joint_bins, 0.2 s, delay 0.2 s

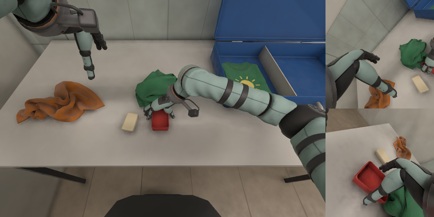R joints 67 38 -56 102 100 -74 -2, 456 9 28, 0 -1 -100, -1 100 -1, 81, tips 12 -9 104, 18 86 105, 3 88 105. L joints 119 76 -73 130 117 -103 114, 452 146 290, 0 0 -100, -100 0 0, 81, tips 13 10 103, 18 -89 104, 3 -90 105. Torso joints 173. Base. Head 0 44. Camera 186 0 495, 55 0 -84, 0 -100 0

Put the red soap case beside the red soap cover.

128 128 128 128 128 128 128 255 128 128 128 128 128 128 128 128 128 128 128 128 128 128 128 128 255 128 128 128 128 128 128 128 128 128 128 128 128 128 128 128
